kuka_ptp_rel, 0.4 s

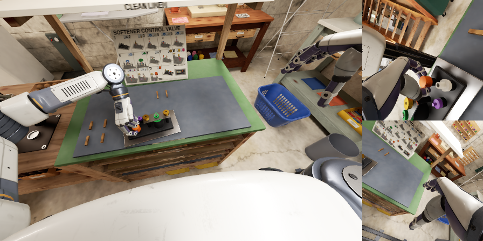R joints 72 110 -23 139 -68 87 -141, 290 -346 1195, 0 0 -100, 100 0 0, 96, tips 15 -12 123, 21 106 124, 4 106 125, -13 107 122, -28 104 102. L joints 79 37 -88 95 119 -103 -141, 419 134 923, -9 -32 -94, 96 -27 0, 30, tips 15 -23 125, 24 -68 125, 7 -68 126, -10 -41 56, -22 -41 51. Torso joints 690. Base. Head -11 57. Camera 119 -14 1388, 53 -10 -84, -19 -98 0

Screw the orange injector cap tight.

R: PTP_REL {A1 0.12, A2 0.09, A3 -0.31, A4 -0.14, A5 -0.05, A6 -0.10, A7 -0.23}
L: PTP_REL {A1 -1.98, A2 15.14, A3 0.56, A4 14.26, A5 -1.18, A6 30.04, A7 34.49}
L: GRIP(38.0)
L: SET_thumb({thumb_x -0.1, thumb_y 2.1, thumb_z -0.2})
L: SET_index({index_x -1.0, index_y -2.9, index_z -0.3})
L: SET_middle({middle_x 0.0, middle_y -3.9, middle_z -0.9})
L: SET_ring({ring_x 0.2, ring_y 1.0, ring_z 6.9})
L: SET_little({little_x 0.9, little_y 0.9, little_z 5.2})
